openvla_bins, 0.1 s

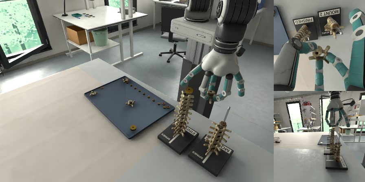R 242 7 570, 2 81 59, -33 56 -76, 29, tips 0 -22 146, 90 -29 145, 13 18 146, -13 19 146, -94 -30 144. Base. Camera 626, -2 -81 -59

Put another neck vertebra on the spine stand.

137 132 123 128 127 127 22 128 128 128 128 128 128 128 128 128 128 128 128 128 128 128 128 128 128
